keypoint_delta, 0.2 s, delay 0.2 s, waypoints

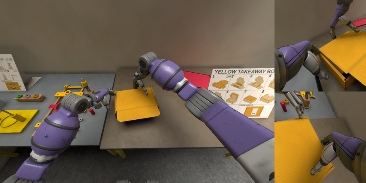R 21 449 409, 23 93 -27, -61 36 71, 96, tips 15 -12 123, 21 106 124, 4 107 125, -12 107 122. L -156 461 330, 31 94 14, -11 18 -98, 85, tips 15 3 125, 21 -97 125, 4 -97 125, -12 -97 122. Base. Head -1 48. Camera 1320, 0 75 66, 100 0 0

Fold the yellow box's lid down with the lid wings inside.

R511505471482533535470492528t500499499i501500500m500499500r500500500 L501509503498497496498506488t500500500i498507501m500500500r500500500 B500500500
